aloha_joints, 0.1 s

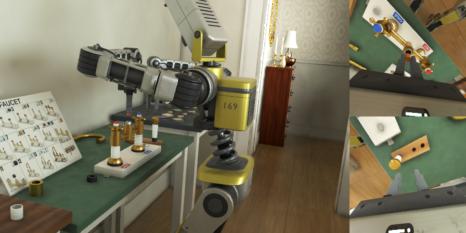R joints 95 74 -89 111 -87 95 -42, 391 -346 182, 0 0 -100, 98 -19 0, 35. L joints 103 13 -88 103 -77 92 -59, 351 -18 223, 0 1 -100, -50 86 1, 14. Torso joints 402. Base. Camera -290 1269 502, 32 -92 -20, -94 -34 6
[1.790, 0.225, -1.542, 1.806, -1.340, 1.602, -1.027, 0.13, 1.664, 1.291, -1.560, 1.937, -1.512, 1.660, -0.727, 0.32, 0.402, 0.000, 0.000, 0.000]

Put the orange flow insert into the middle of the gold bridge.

[1.766, 0.230, -1.564, 1.823, -1.369, 1.581, -1.022, 0.00, 1.664, 1.291, -1.559, 1.937, -1.512, 1.660, -0.727, 0.32, 0.402, 0.000, 0.000, 0.000]
